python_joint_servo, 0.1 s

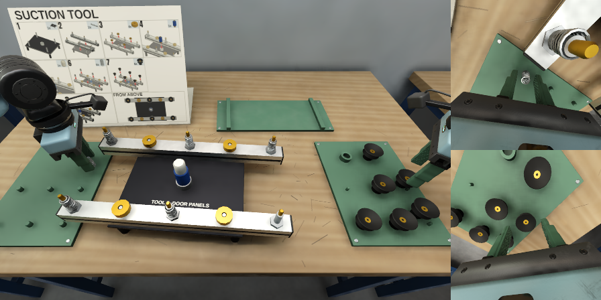R joints 115 74 -84 110 -90 93 -17, 454 -407 916, 0 0 -100, 80 -60 0, 60. L joints 112 59 -85 103 86 -90 -24, 507 329 882, 0 0 -100, -93 -37 0, 33. Torso joints 384. Base. Head 0 50. Camera 200 0 1282, 65 0 -76, 0 -100 0
right.servo_j([2.007, 1.293, -1.468, 1.925, -1.572, 1.615, -0.301])
right.gripper.move(0.060)
left.servo_j([1.950, 1.025, -1.484, 1.797, 1.506, -1.570, -0.420])
left.gripper.move(0.033)
torso.move(0.384)
base.move(0.000, 0.000, 0.000)
head.move(-0.001, 0.869)

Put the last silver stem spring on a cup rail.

left.gripper.move(0.000)
